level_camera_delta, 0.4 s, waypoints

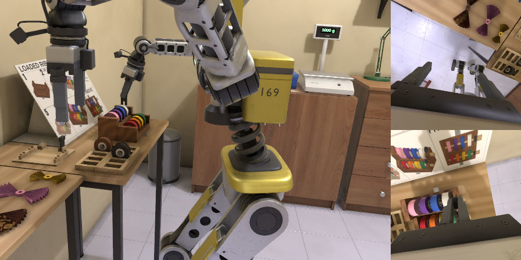R -265 324 1380, -34 94 5, 14 0 99, 11. L -232 189 671, 0 100 0, -4 0 100, 110. Base. Camera 458, 2 31 95, 100 -6 0

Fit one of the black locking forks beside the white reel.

R499502500500499501489 L500500500 B500500500
